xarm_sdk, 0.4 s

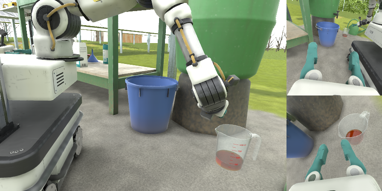R 13 -662 248, 69 -50 -53, -67 -72 -19, 30. L 416 110 380, -11 -99 -7, -98 12 -14, 72. Camera -507 -368 453, 95 -11 -29, -10 -99 4
right.set_servo_cartesian([12.6, -661.9, 248.3, -160.7, -55.8, -58.9])
right.set_gripper_position(355)
left.set_servo_cartesian([415.9, 109.6, 380.4, -117.5, -81.1, -159.2])
left.set_gripper_position(850)

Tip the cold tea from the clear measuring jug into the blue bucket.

right.set_servo_cartesian([5.8, -756.6, 205.1, -169.0, -42.8, -72.9])
left.set_servo_cartesian([415.9, 109.6, 380.1, -117.1, -81.1, -159.6])
